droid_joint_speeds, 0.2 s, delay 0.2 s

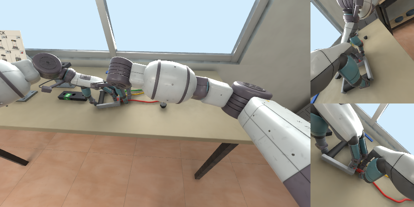R joints 108 18 -77 108 39 -91 72, 716 144 20, 1 0 -100, 98 17 1, 5, tips 20 45 153, 30 74 153, 2 67 154. L joints 113 67 -83 104 122 -54 -56, 696 245 35, 6 -19 -98, -18 96 -20, 81, tips 21 -6 153, 29 -109 154, 6 -106 153. Torso joints 289. Base. Camera 252 -3 441, 71 -2 -70, -3 -100 0

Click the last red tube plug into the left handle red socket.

[0.02, -0.18, -0.02, -0.09, -0.07, -0.30, 0.25, 1.00, 0.000, 0.000, 0.000, 0.000, 0.000, 0.000, 0.000, 0.000, 0.000, 0.00, -0.01, 0.00, 0.01, -0.01, 0.01, 0.02, 0.44, 0.000, 0.014, 0.004, 0.000, -0.008, 0.002, 0.000, 0.000, 0.000, 0.000, 0.000, 0.000, 0.00]
